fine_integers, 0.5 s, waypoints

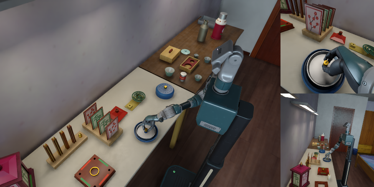R 405 23 43, 7 41 -91, 100 -4 6, 16, tips 15 32 124, 24 63 126, 6 63 125, -10 42 56, -22 42 51. Base. Camera 108 844 1270, 29 -65 -71, -89 -44 4
40530,2305,4290,-20413,-19890,-5055,1617,1475,3159,12449,2376,6300,12566,579,6252,12532,-999,4241,5612,-2192,4206,5101,0,0,0

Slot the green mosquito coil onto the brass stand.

43084,-609,8922,-20899,-19896,-4568,3130,1474,2346,12449,2375,6933,12569,581,7036,12543,-995,3933,6070,-2075,3960,5740,-2,-9,4
